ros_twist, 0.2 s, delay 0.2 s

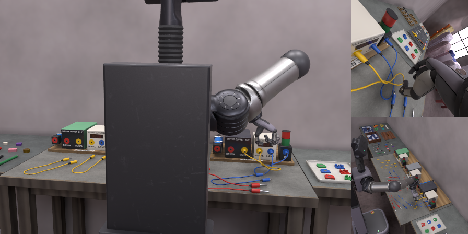R 467 -307 104, 0 0 -100, -2 -100 0, 12, tips 14 22 91, 14 57 91, 6 36 63, -8 34 56. Base. Camera -897 -157 469, 97 14 -19, 15 -99 1

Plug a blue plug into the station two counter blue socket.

twist: {linear: {x: 0.000, y: 0.002, z: 0.001}, angular: {x: 0.00, y: 0.00, z: 0.00}}
gripper: {position: 0.012}
thumb: {thumb_x: 0.000, thumb_y: 0.000, thumb_z: 0.000}
index: {index_x: 0.000, index_y: 0.000, index_z: 0.000}
middle: {middle_x: 0.000, middle_y: 0.000, middle_z: 0.000}
ring: {ring_x: 0.000, ring_y: 0.000, ring_z: 0.000}
cmd_vel: {linear: {x: 0.005, y: 0.158}, angular: {z: 0.00}}
